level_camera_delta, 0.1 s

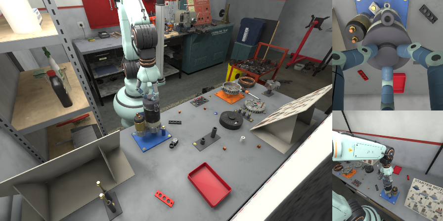R -74 386 562, 0 100 1, 100 0 7, 30, tips 0 -24 146, 19 12 146, -19 11 146. Base. Camera 658, -1 65 76, 100 1 0

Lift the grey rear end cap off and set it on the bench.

R500484500500500500485t500513495i484489492m515492493 B500500500
